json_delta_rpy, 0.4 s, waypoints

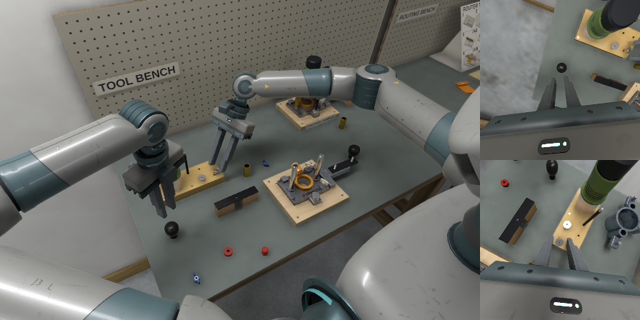R 655 42 59, -16 47 -87, 94 35 1, 34. L 509 248 147, 0 1 -100, 45 -89 -1, 20. Base. Camera 38 309 761, 61 -34 -71, -49 -87 0

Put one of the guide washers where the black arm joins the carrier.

{"right": {"position": {"x": -0.4, "y": -0.4, "z": -16.4}, "rotation": {"roll": -0.2, "pitch": -0.4, "yaw": 0.0}}, "left": {"position": {"x": 0.0, "y": -0.2, "z": 0.0}}, "base": {"forward": 0.1, "left": -0.1, "turn_left": 0.0}}
